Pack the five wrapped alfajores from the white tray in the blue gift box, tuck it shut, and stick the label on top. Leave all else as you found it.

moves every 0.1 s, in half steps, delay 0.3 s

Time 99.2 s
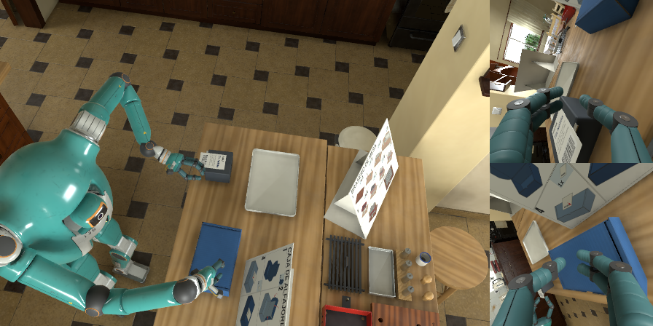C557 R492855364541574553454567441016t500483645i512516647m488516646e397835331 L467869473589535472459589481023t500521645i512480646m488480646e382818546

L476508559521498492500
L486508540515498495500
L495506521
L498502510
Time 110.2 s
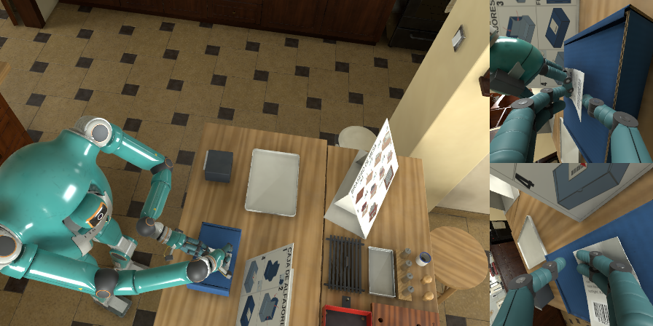C557 R499870385542574552454567442016t500483645i512515646m488516646e401836346 L477866383586546476455589511022t500523646i512484647m488484647e430856470

L487494500t500492497
Ri500510503 Lt500492497
R500520496
Lt500493497
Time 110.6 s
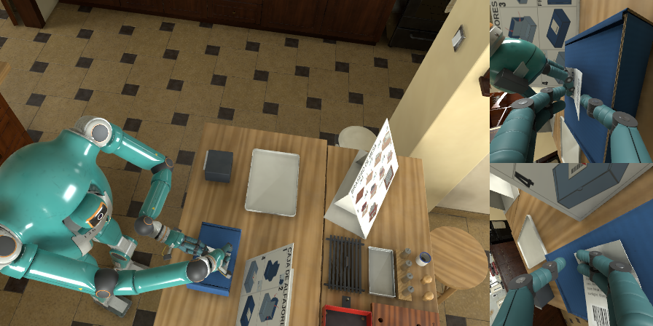C557 R499870385542574552454567442016t500483645i512515647m488516647e401836346 L476865383586546477455589511020t500521646i512484647m488484647e430856470

Lt500493497
hold
L493496499
Rm500510502 L491496500
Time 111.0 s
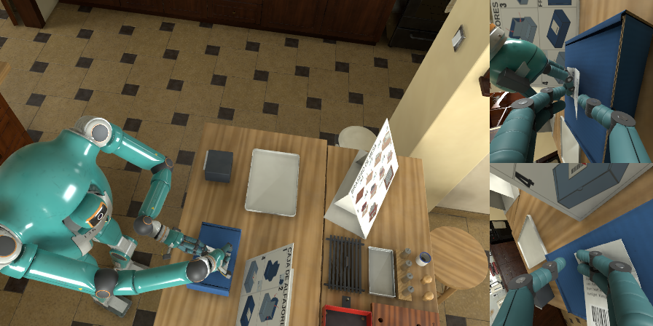C557 R499870385542574553454567442016t500483645i512515647m488516647e401836346 L475865383586546476455589511017t500518645i512484647m488484647e430856470

L491496500t500498499
L496498500t500503502
Lt500504503
Rm500510503 L500498500t500504502
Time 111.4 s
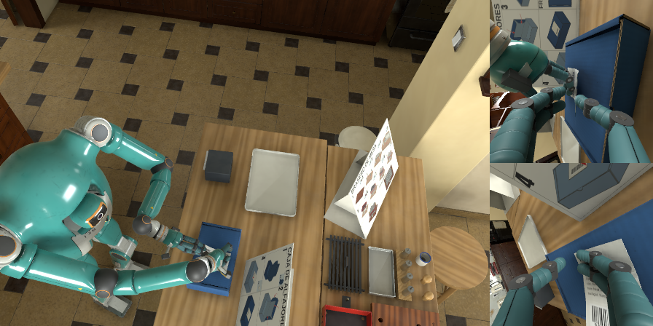C557 R499870385542574553454567442016t500483645i512515647m488516647e401836346 L474864383585546476455589511011t500513643i512484647m488484647e430856469

Ri500511502 L498498501
hold
hold
hold
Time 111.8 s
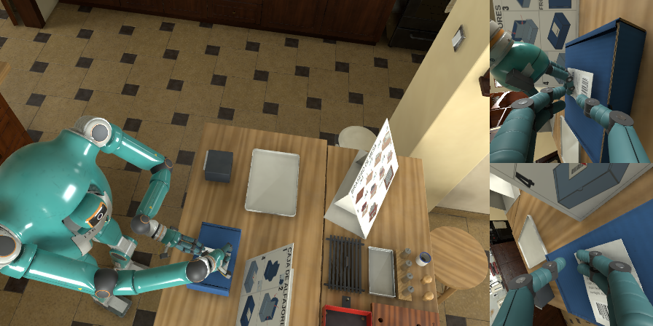C557 R499870385542574553454567442016t500483645i512515647m488516647e401836346 L473863383585546476455589511015t500516645i512484647m488484647e430856469

hold
hold
L504502500
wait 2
Rm500509502 L504502503501502502500
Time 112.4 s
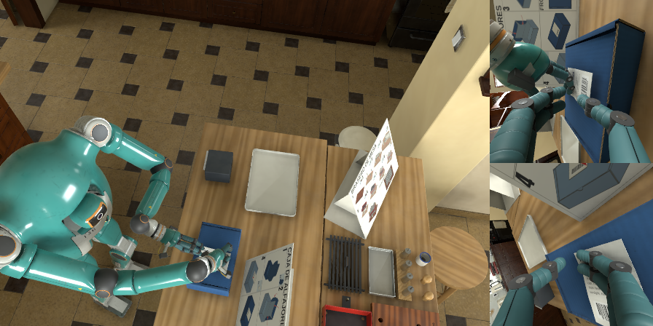C557 R499870385542574553454567442016t500483645i512515647m488516647e401836346 L472863383585546476455589511016t500517646i512484647m488484647e430856469

L506504521503504505500
L511504544504508509500
L517504565507512514500
R500522496i500512503 L518502578508516516500e510466598
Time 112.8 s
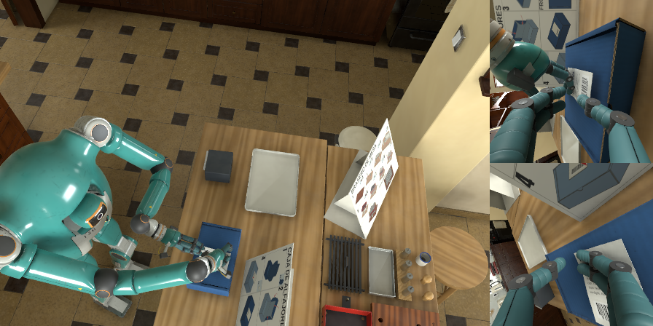C557 R499870385542574553454567442016t500483645i512515647m488516647e401836346 L473863384585547476455588512016t500517646i512484647m488484647e430856470

L520504581506516517500e509456603
L519506575506514517500
L519512556506512513500
L518520536504508509500
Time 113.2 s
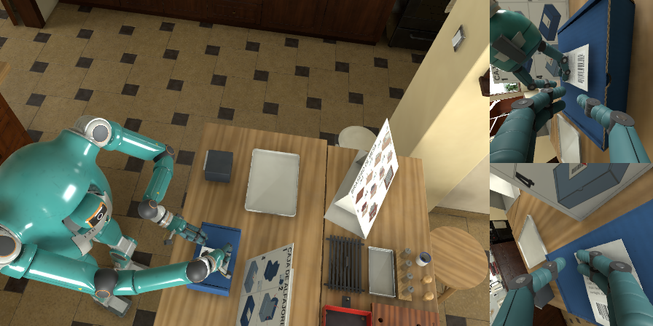C557 R499870385542574553454567442016t500483645i512515647m488516647e401836346 L475864394579554472449584518016t500517646i512484647m488484647e431852485

L517526516
L515528504
Rm500509503 L511518499
hold
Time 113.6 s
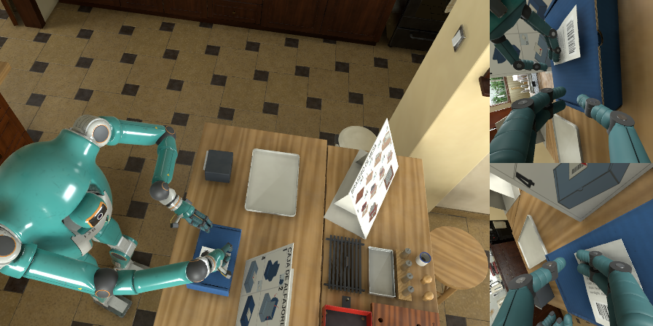C557 R499870385542574553455567442016t500483645i512515647m488516647e401836346 L478866408571563467443578527016t500517646i512484647m488484647e431845501

hold
L502504499
L502506499
L502508499
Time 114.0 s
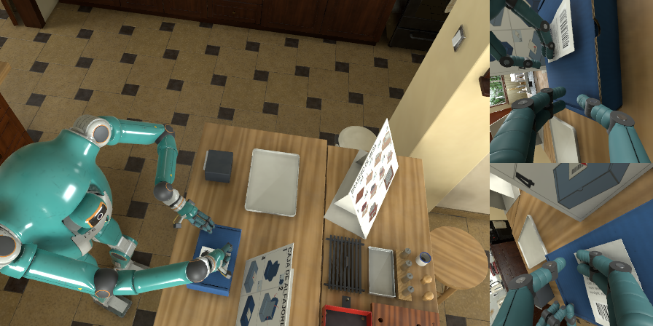C557 R499870385542574553455567442016t500483645i512515647m488516647e401836346 L480870409570564467442577527016t500517646i512484647m488484647e430845502

Rm500509502 L504510498
L504510498
Ri500513502
Lt500503501
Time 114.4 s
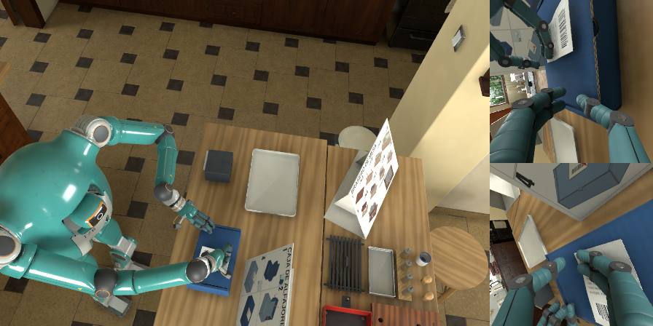C557 R499870385542574553455567442016t500483645i512515647m488516647e401836346 L480871409570564467442577527015t500516645i512484647m488484647e430846502

Ri500513503 Lt500504501
Ri500513503 Lt500505502
R499522494m500508502
R498518479 L503508501t500506502
R495516462501502502500
R478514464 Lt500507502
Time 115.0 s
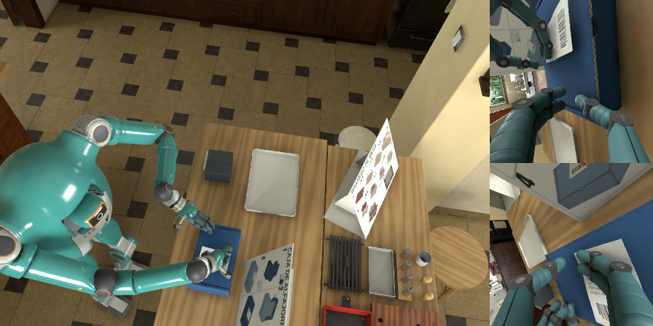C557 R499870385542574553455567442016t500483645i512516646m488516647e401836346 L480871409570564467442577527013t500514645i512484647m488484647e429846502

R458514483 Lt500508502
R447514497
R445514507 Lt500508503
R446516509502500504500 Lt500509503
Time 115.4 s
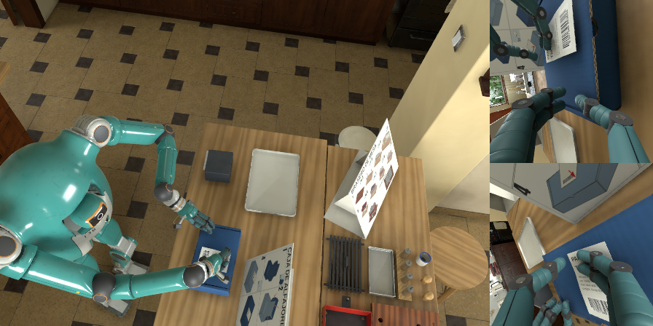C557 R497870381543574552454567442016t500483645i512516647m488517647e399838343 L480871409569564467442577527013t500514645i512484647m488484647e429846502

R447514511i500510502 L502510499
R456514520m500505501 Lt500509503
R469512531i500509502 L502508499t500510503
R487512542m500504501
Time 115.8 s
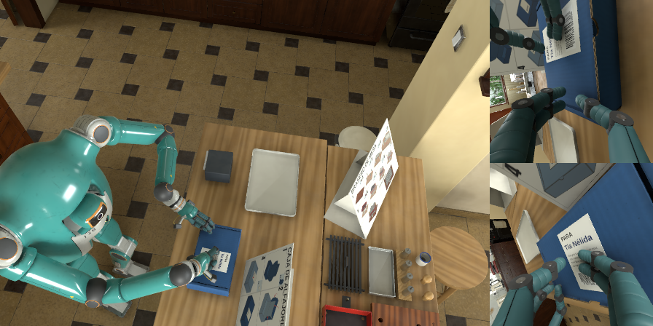C557 R485870382543574552454568442018t500483645i512518647m488518647e391848341 L480871409570564467442577527014t500515645i512484647m488484647e429846502

R506512544i500508502m500503501 Lt500510503
R529512531i500507502m500502501 Lt500510503
R544510512i500506502 Lt500510503
R553510498m500501501 Lt500511503
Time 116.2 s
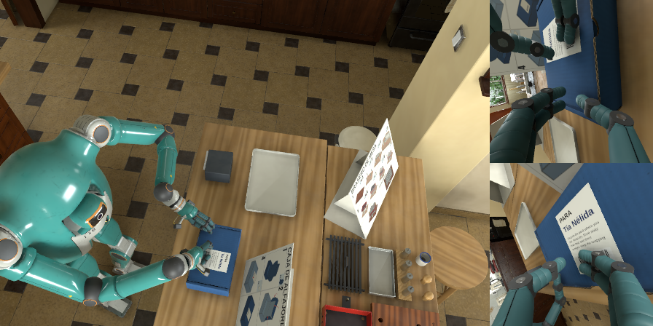C557 R480870388543574552454568442019t500483645i512519647m488519647e387852343 L480871409570564467442577527014t500516645i512484647m488484647e429846502

R554512491i500506502
R554512487i500506502m500501500
R552510488i500506502m500501500
R546510489
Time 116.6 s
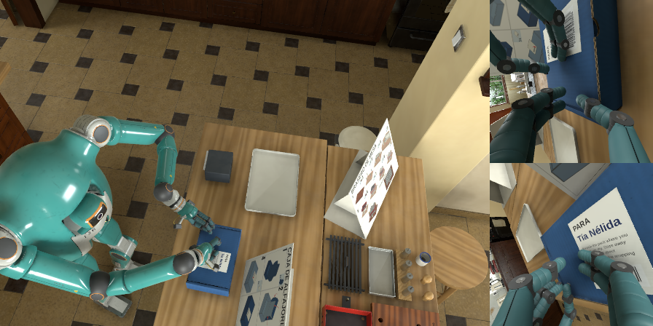C557 R489870391542574553454567442018t500483645i512518647m488518647e393846346 L480871409570564467443577527015t500516645i512484647m488484647e429846502

R536510491 Lt500511503
R521512494
Rm500501500
Lt500512503
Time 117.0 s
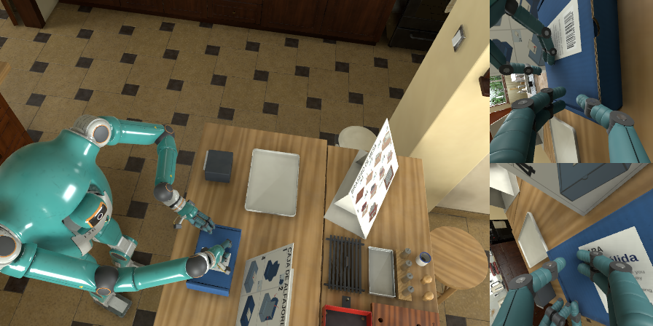C557 R499870389542574553454567442017t500483645i512516647m488517647e401837348 L480871409570563467443577527015t500516645i512484647m488484647e429846502

Rm500501501
R503508496 L500508500
R501488497m500500501 L501492502
R496468493499500498500t500496500i500512502m500505500 L501474502499500503500t500515502i500497499m500497499
R475458477497500490500t500488500i500517500m500512499 L503460505495498503500t500523500i500488500m500488500
R448464463496500484500i500508499m500511499 L504454512486494503500t500512499i500489500
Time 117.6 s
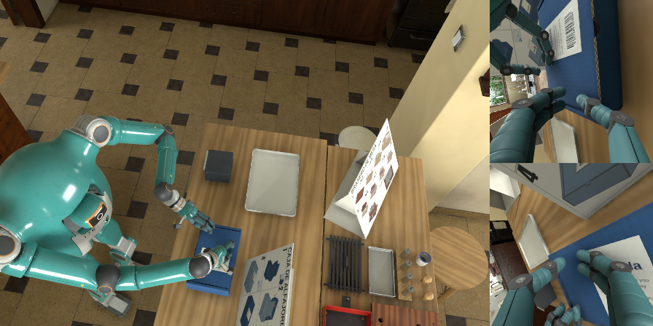C557 R500870389542574553454567442016t500483645i512516647m488516647e403834349 L480870409570563467443577527015t500517645i512484647m488484647e430846502

R428476449497500479500i500502498 L504458518479492503500t500500498
R417478441497500475500i500497499m500503500 L505462520476490505500t500493499
R412482439496500473500 L508470521476490505500t500493499e485492528
R412482439494498474500e406562450 L506474517478490504500e486494525
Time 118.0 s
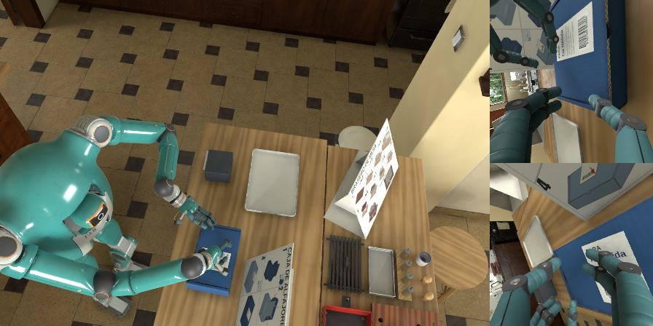C557 R497863385545573551456568441034t500476646i512530648m488524647e397841344 L481864410569564466441577524040t500535647i512478647m488478647e431844503

R421484443493498477500e415546455 L504482512484492504500
R431486451495500480500e425536466 L502488508490496503500
R451490464497500486500 L503496505494498501500
R469494478500498491500
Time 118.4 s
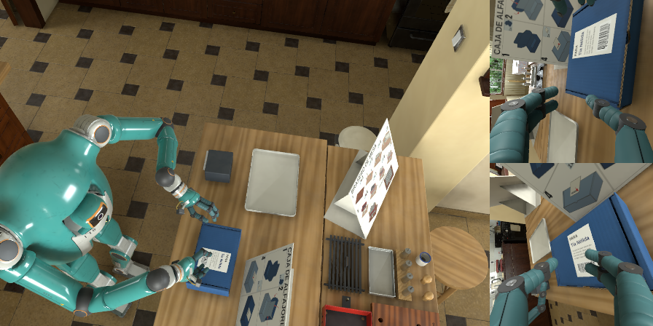C557 R477857371560564548471573438040t500471645i512528647m488528647e378857334 L482855415570559460437578504040t500530646i512473647m488472647e428842509

R484498490500498496500
hold
hold
L500502500
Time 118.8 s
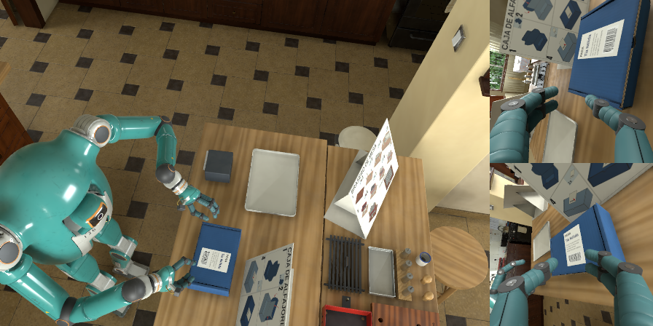C557 R466854363567558546480574436040t500471645i512528647m488528647e366862328 L483853416570557458436577498040t500530645i512472647m488472647e426842510

hold
hold
R500504500
R502504499 L497502499
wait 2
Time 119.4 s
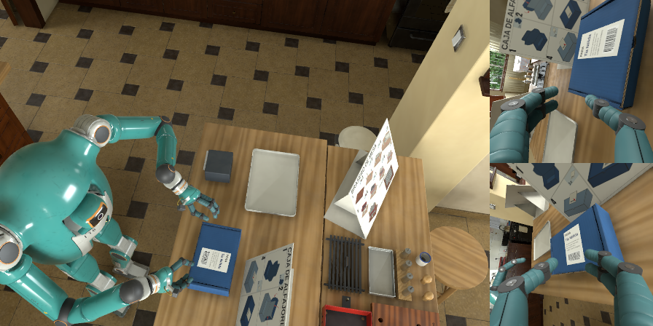C557 R465854362568557546481574436040t500471645i512528647m488528647e365863328 L483853416570557458436577499040t500530646i512472647m488472647e426842510

hold
hold
hold
hold
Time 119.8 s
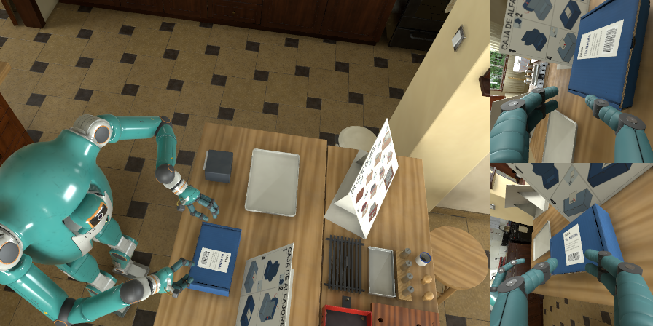C557 R465854362568557546481574436040t500471645i512528647m488528647e365863328 L483854416570557458436577499040t500530645i512472647m488472647e426842510

hold
hold
hold
hold
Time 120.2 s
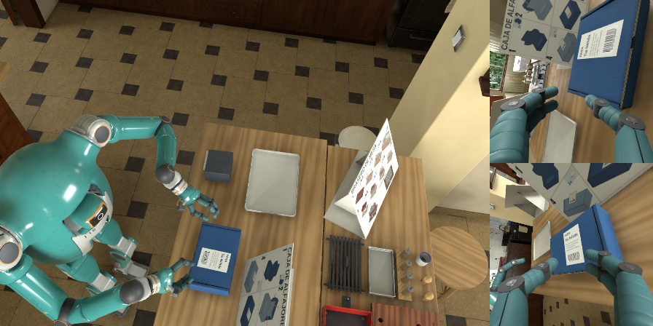C557 R465854362568557546481574436040t500471645i512528647m488528647e365863328 L483854416570557458436577499040t500530645i512472647m488472647e426842510

hold
hold
hold
hold
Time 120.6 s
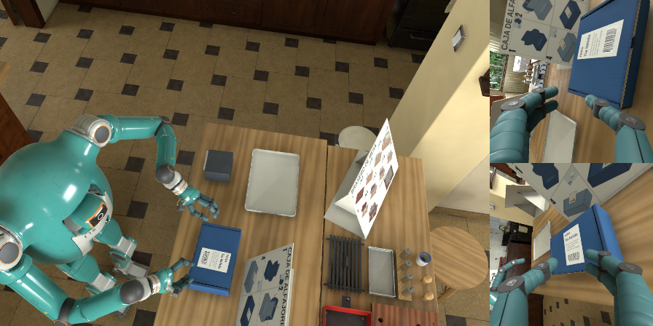C557 R465854362568557546481574436040t500471645i512528647m488528647e365863328 L483854416570557458436577499040t500530645i512472647m488472647e426842510

done
